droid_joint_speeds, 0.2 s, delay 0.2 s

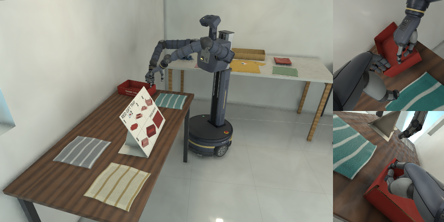R joints 89 45 -107 92 86 -23 3, 618 -123 849, 15 16 -97, 67 71 22, 0, tips 33 78 94, 29 113 120, 5 40 64, -10 38 58, -22 37 55. L joints 121 13 -137 79 -32 28 156, 623 9 954, 0 0 -100, -58 82 0, 62, tips 15 -8 124, 21 -85 125, 4 -85 125, -12 -86 122, -28 -88 109. Torso joints 618. Base. Camera 1477 1629 1703, -43 -75 -50, -86 51 -1

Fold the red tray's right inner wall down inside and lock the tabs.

[0.00, 0.00, 0.00, 0.00, 0.00, 0.00, 0.00, 1.00, 0.000, 0.000, 0.000, -0.003, -0.007, 0.003, 0.000, 0.000, 0.000, 0.000, 0.000, 0.000, 0.000, 0.000, 0.000, 0.00, 0.00, 0.00, 0.00, 0.00, 0.00, 0.00, 0.35, 0.000, 0.000, 0.000, 0.000, 0.000, 0.000, 0.000, 0.000, 0.000, 0.000, 0.000, 0.000, 0.000, 0.000, 0.000, 0.000, 0.000, 0.000, 0.00]
